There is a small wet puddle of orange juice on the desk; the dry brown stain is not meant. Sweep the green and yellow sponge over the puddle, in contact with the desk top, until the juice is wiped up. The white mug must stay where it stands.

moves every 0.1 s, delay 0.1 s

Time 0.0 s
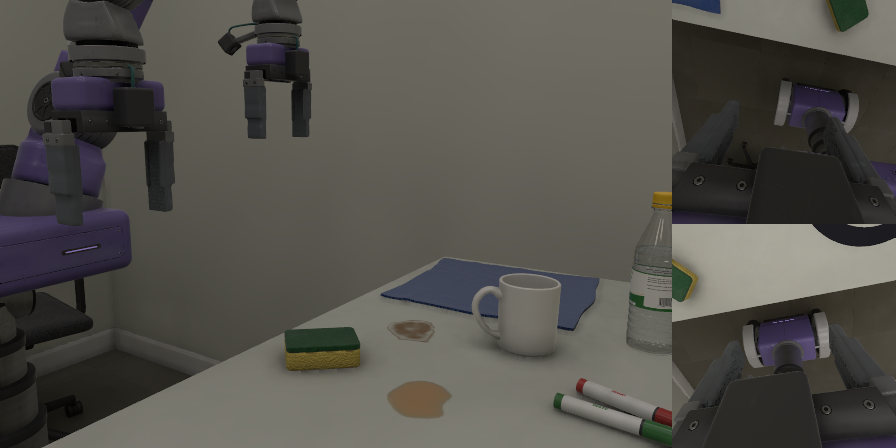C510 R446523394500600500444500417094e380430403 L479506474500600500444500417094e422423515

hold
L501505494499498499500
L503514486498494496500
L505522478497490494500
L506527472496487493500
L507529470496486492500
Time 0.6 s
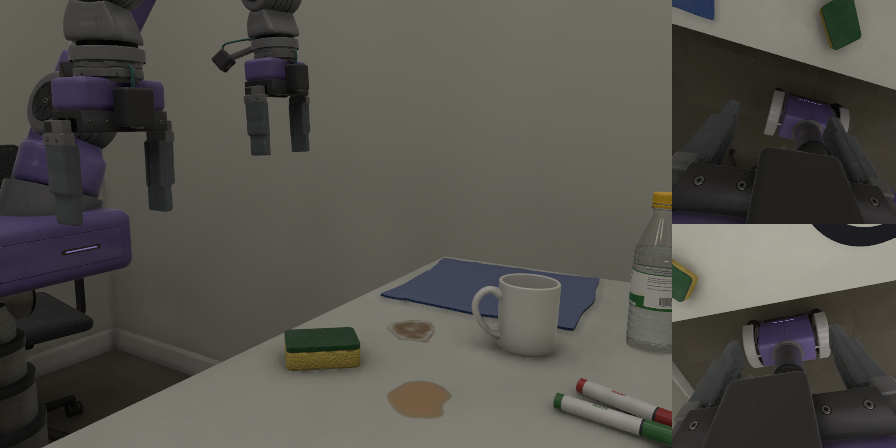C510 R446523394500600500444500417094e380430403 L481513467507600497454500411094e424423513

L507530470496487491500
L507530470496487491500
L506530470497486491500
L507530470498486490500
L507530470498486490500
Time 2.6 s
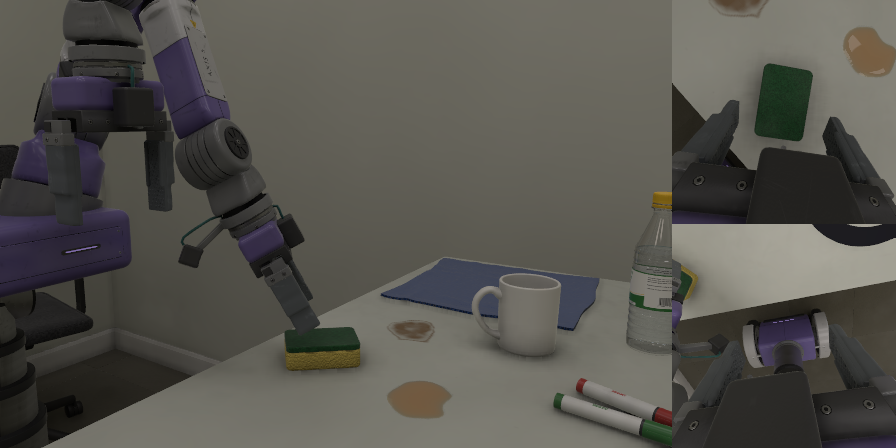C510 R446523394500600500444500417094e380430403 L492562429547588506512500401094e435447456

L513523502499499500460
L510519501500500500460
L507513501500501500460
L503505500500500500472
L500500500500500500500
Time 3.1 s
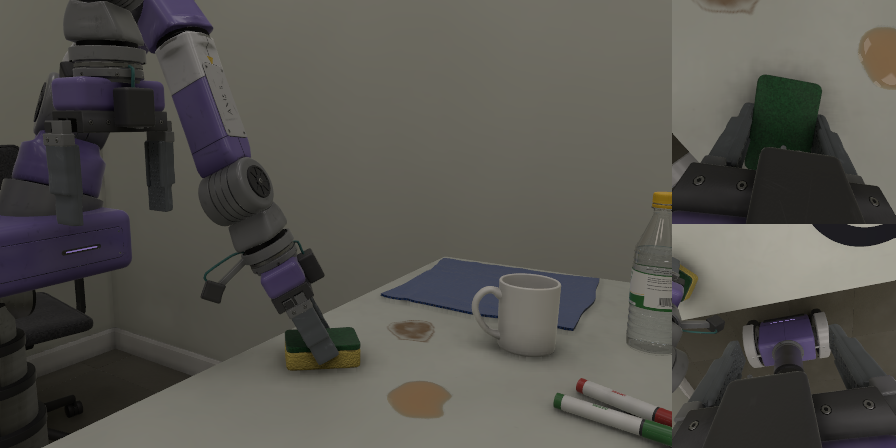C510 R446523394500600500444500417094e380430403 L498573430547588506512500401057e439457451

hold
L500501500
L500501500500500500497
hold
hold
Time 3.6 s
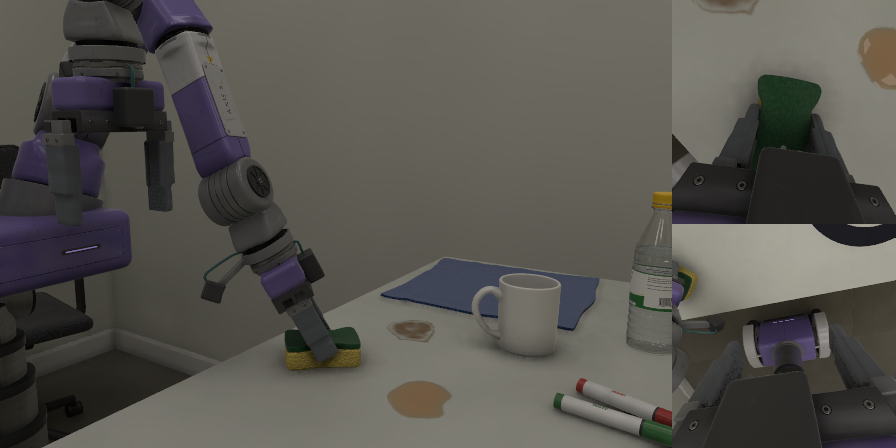C510 R446523394500600500444500417094e380430403 L498573430547588506512500401051e439457451

L502487500
L505475499500502500500e506483521
L514474498500505500500e511486525
L525480497500509500500
L536490493500513500500
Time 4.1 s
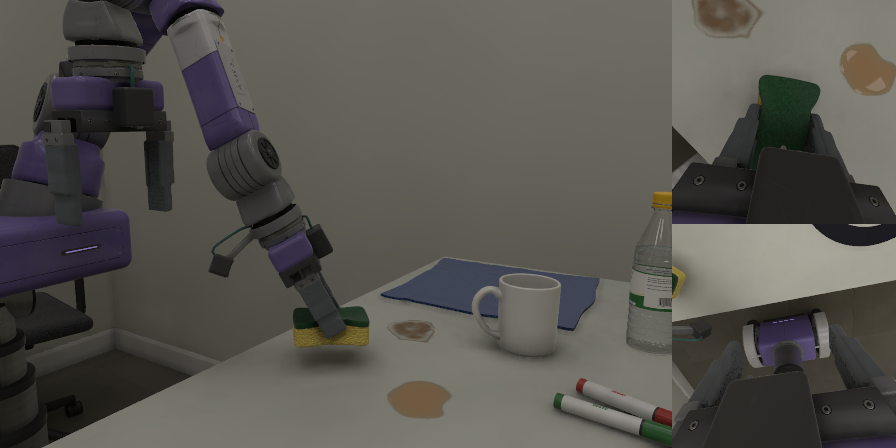C510 R446523394500600500444500417094e380431403 L502563430547588503507500400051e441452458

L544500492500516500500
L548507492500518500500
L547510492500518500500
L538509493500515500500
L528508495499511500500
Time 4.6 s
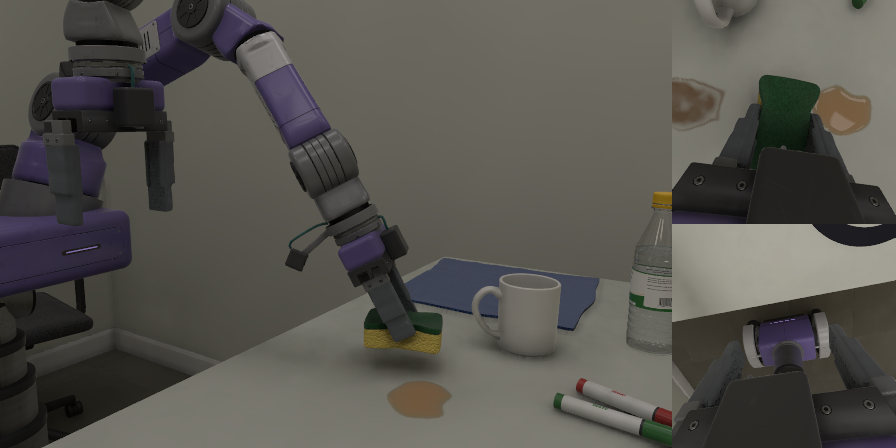C510 R446523394500600500444500417094e380430403 L526565426545589490477501403051e457463471

L515504497499506499500
hold
hold
hold
L499509496
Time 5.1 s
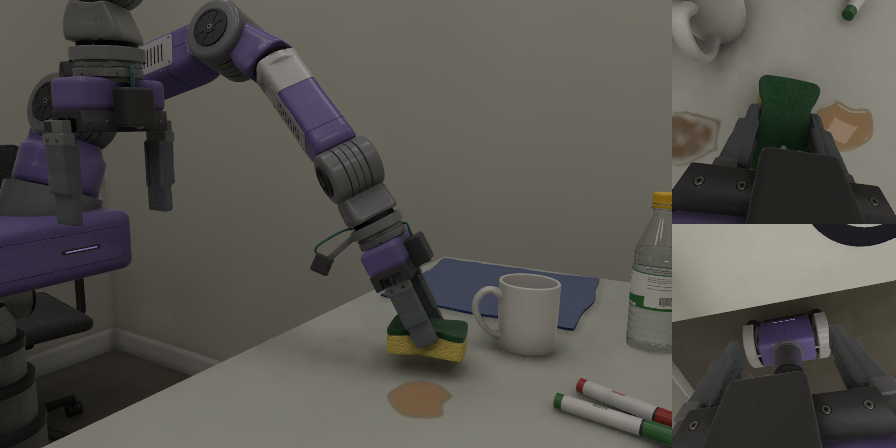C510 R446523394500600500444500417094e380430403 L531566425545588486469500405051e461470475

L498518492
L496518488
L495512484
L493505477
L489503471
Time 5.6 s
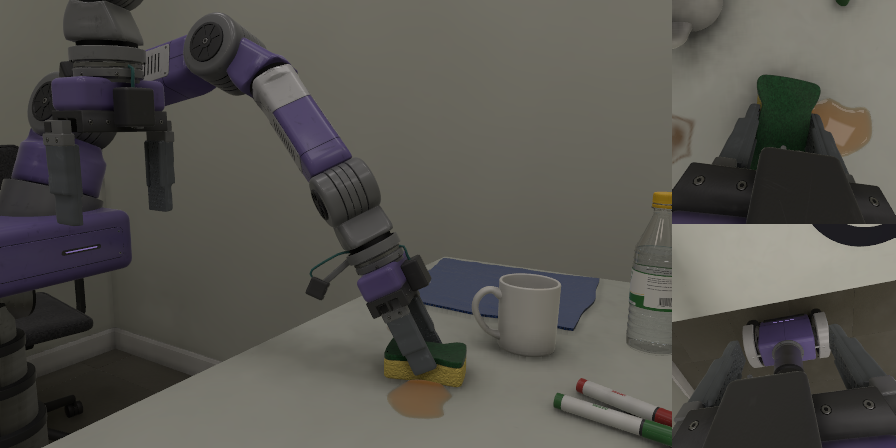C510 R446523394500600500444500417094e380430403 L530573419545588486470500405051e461476470

L489503468
L489502468
L489502468
L489502468
L490502471
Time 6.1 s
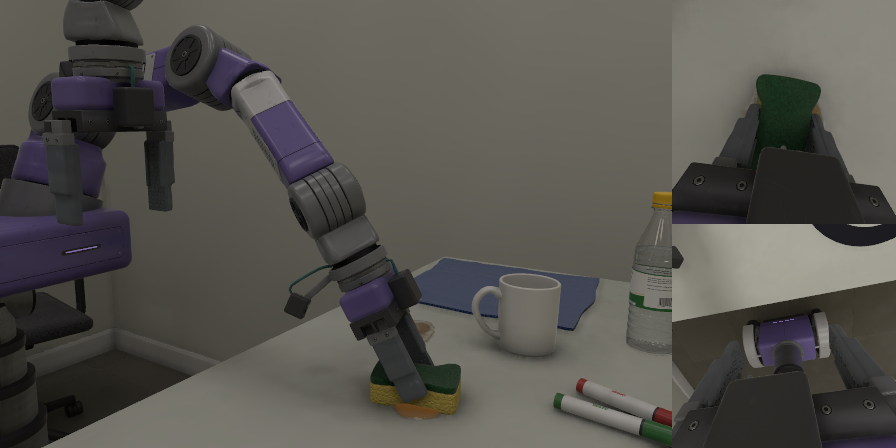C510 R446523394500600500444500417094e380430403 L524573402545588486469500405051e457481460

L493502477
L500502487
L508502499
L511502514
L511502526
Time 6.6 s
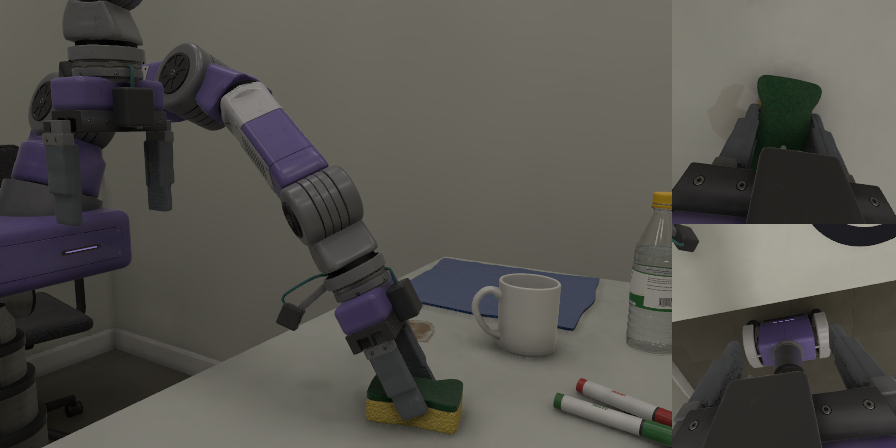C510 R446523394500600500444500417094e380430403 L524573395545588485469500405051e454488454

L511502532e512487521
L511502533e512489522
L510502533
L510501533
L509498529
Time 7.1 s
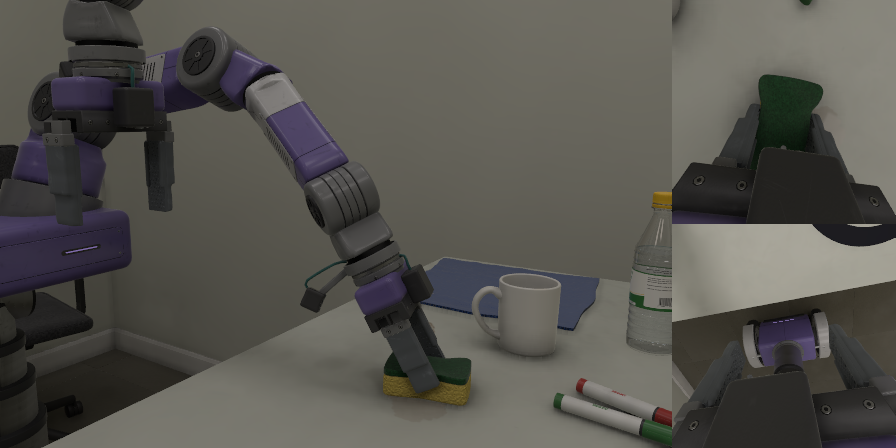C510 R446523394500600500444500417094e380431403 L530573410545588485469500405051e460481464

L506493523
L500485516500498501500
L493479512500496500500
L479482511501492500500
L468487511501488500500
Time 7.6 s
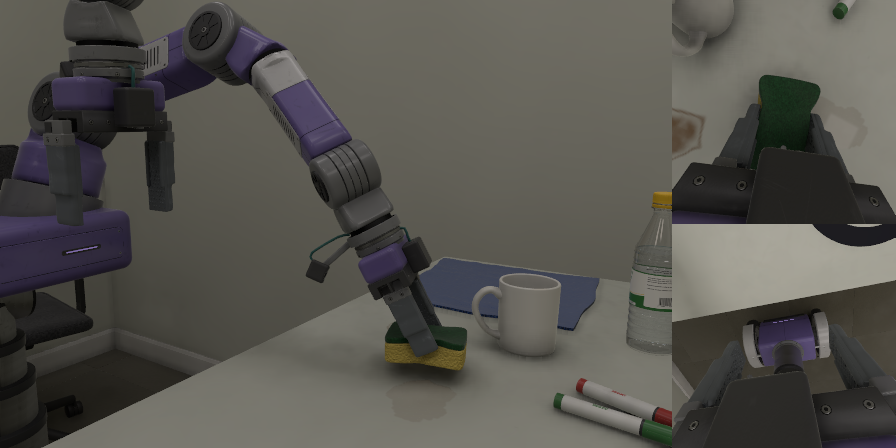C510 R446523394500600500444500417094e380431403 L529566421546588487474500404051e460472471

L467491510500488500500
L474494508500490500500
L486497505e493490497
hold
hold
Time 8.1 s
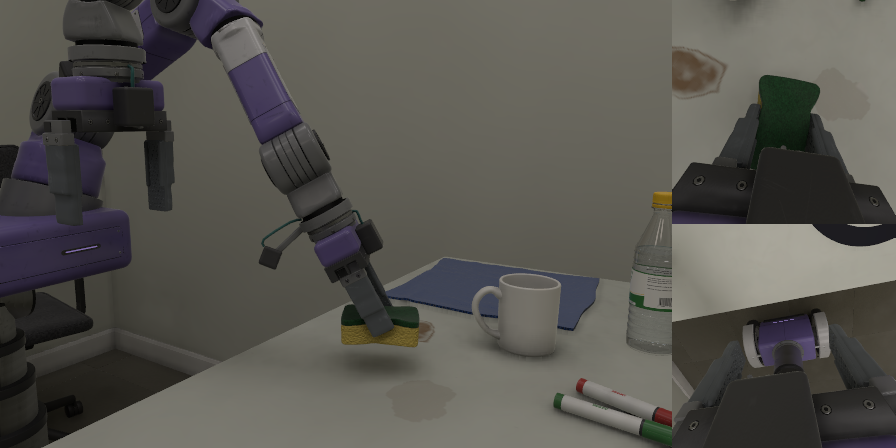C510 R446523394500600500444500417094e380430403 L516562425547588495489500401051e451458466

L499501500500500501500
L499500500
hold
L498500500500499500500
L485499504500495500500
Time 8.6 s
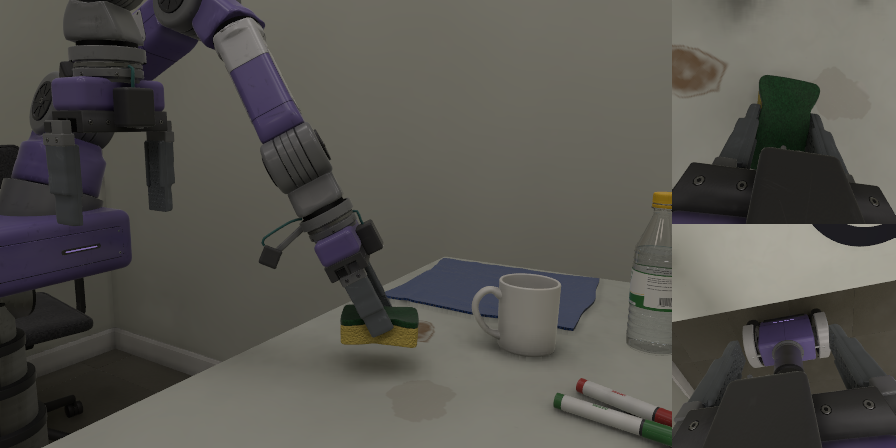C510 R446523394500600500444500417094e380430403 L516562425546588495490500401051e452458466

L471499508500490500500
L463500510500486500500
L462504511500486500500
L474513508501490500500
L487521504501495500500
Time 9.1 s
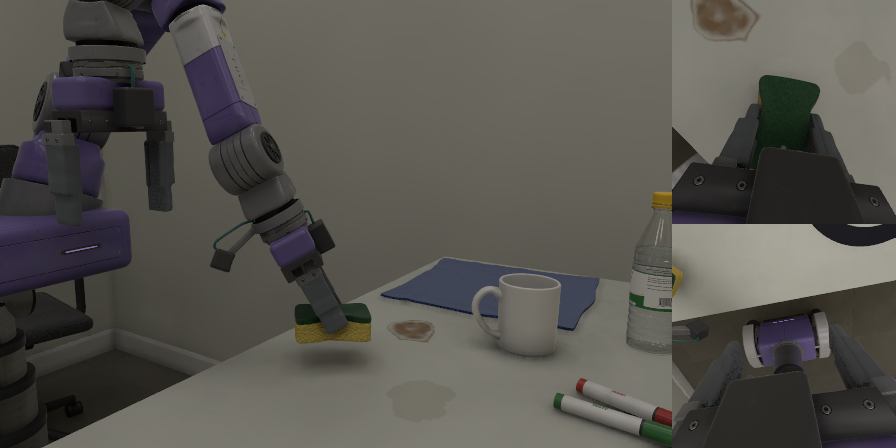C510 R446523394500600500444500417094e380430403 L500563429547588504510500400051e442451459

L496523502
L499519500500500500540
L500511499500500500540
L500504500500500500540
L500502500500500500540
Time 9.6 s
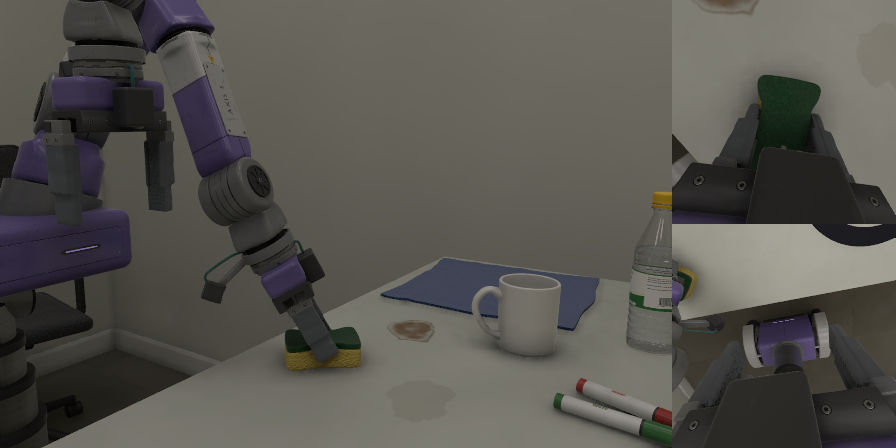C510 R446523394500600500444500417094e380430403 L498572430547588506513500401051e440457452

L500501500500500500540
L500500500500500500527
hold
hold
hold
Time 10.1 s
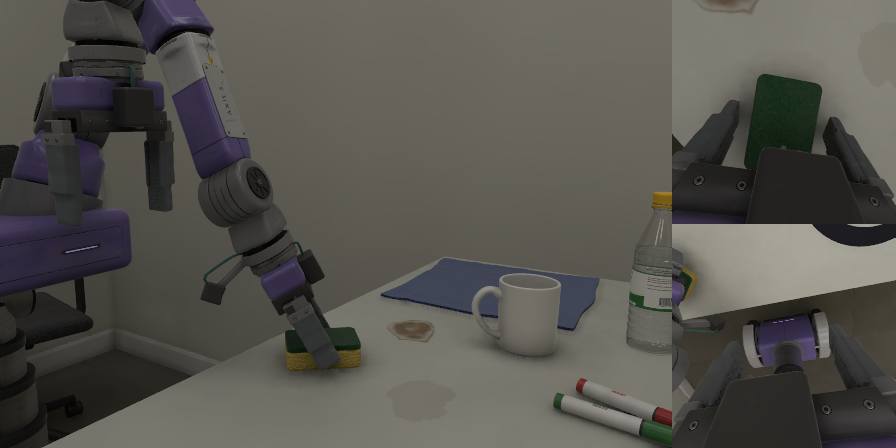C510 R446523394500600500444500417094e380430403 L498573430547588506513500401094e439457451

hold
L495490500
L489478499
L484469497
L481464497e489470519
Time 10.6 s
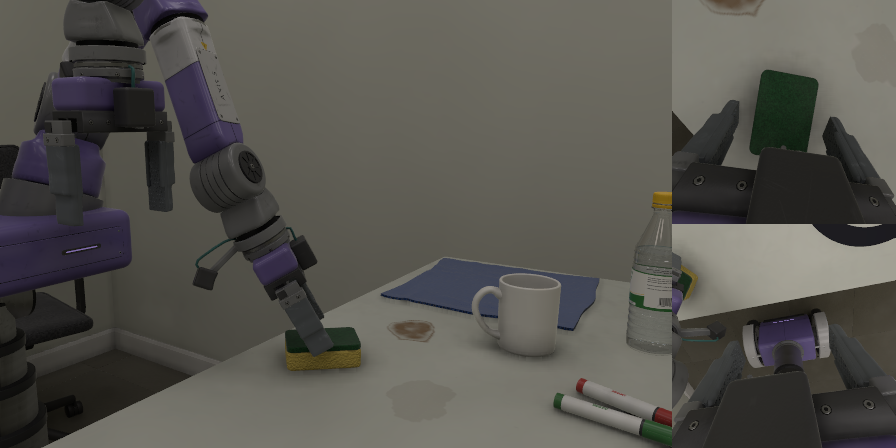C510 R446523394500600500444500417094e380430403 L495566430547588506513500401094e437453453

L480462498
L481464498
L484471498
L489480498
L495490499
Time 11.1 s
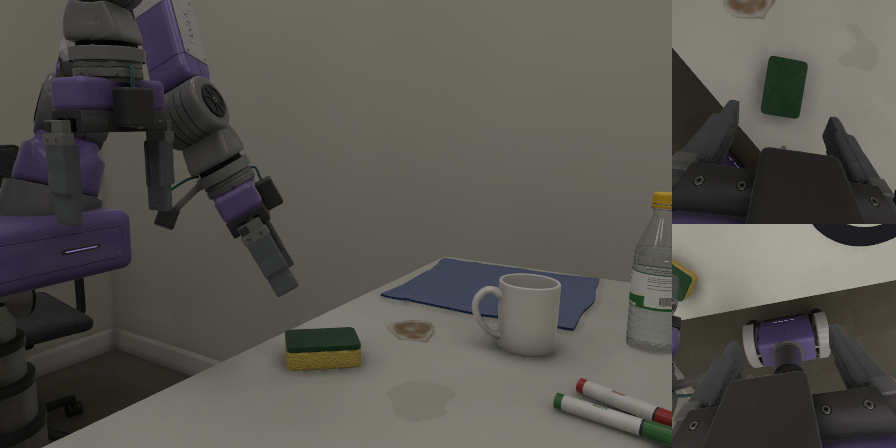C510 R446523394500600500444500417094e380430403 L485548429547588506513500401094e430438463

hold
L500500500
hold
hold
hold
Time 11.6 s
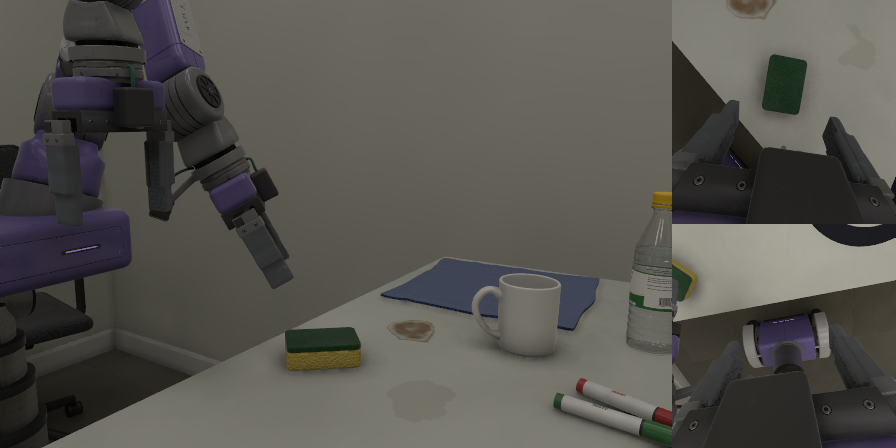C510 R446523394500600500444500417094e380430403 L484546429547588506513500401094e429437464

hold
hold
hold
hold
hold
